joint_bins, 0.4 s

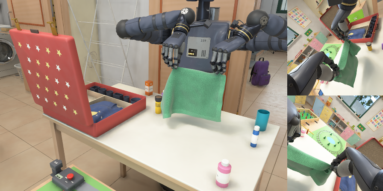R joints 101 19 -78 107 61 -105 89, 524 -16 278, 11 -1 -99, 98 -17 11, 0, tips 18 39 124, 21 52 126, 6 53 126, -13 47 122, -28 49 109. L joints 102 56 -81 107 102 -63 1, 524 154 277, 7 -9 -99, -61 78 -11, 0, tips 14 -39 125, 21 -52 126, 7 -53 126, -13 -47 121, -28 -49 110. Torso joints 584. Base. Camera 1435 230 533, -85 -36 -38, -39 92 0

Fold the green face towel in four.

134 124 122 124 134 124 140 0 128 128 128 128 128 128 128 128 128 128 128 128 128 128 128 128 128 128 128 128 127 128 0 128 128 128 128 128 128 128 128 128 128 128 128 128 128 128 127 128 128 128
